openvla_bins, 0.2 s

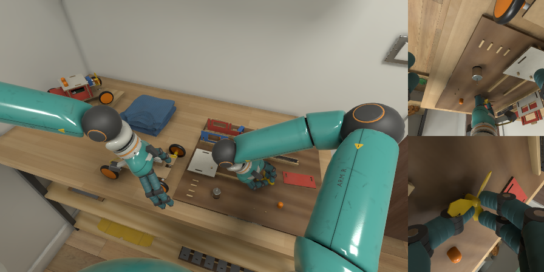R 205 143 699, 64 43 64, 61 -79 -8, 3, tips 0 -10 145, 12 10 147, -12 10 147. L -102 118 578, 41 61 68, -8 -72 69, 120, tips 0 69 145, 12 -68 147, -12 -67 147. Base. Camera 621, 3 -71 -71

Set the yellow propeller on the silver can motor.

128 126 126 128 128 128 0 128 128 128 128 128 128 128 128 128 128 128 128 128 128 128 242 128 128 128 128 128 128 128 128 128 128 128 128
